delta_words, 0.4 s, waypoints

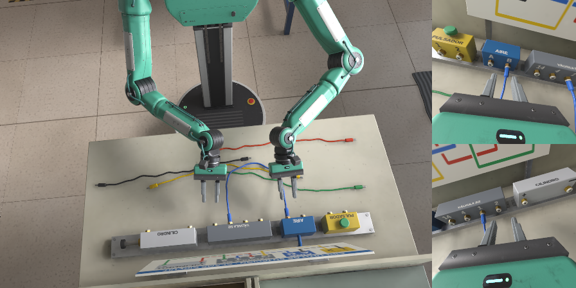R -71 1218 357, -3 57 -82, -100 1 4, 33. L 203 1224 368, 11 57 -81, -99 -1 -13, 33. Base. Camera 1326, -4 91 42, 100 4 0

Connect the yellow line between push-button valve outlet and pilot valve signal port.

R left 82 up 4 away 34 cw 26 L right 11 up 7 away 48 ccw 23 B500500500
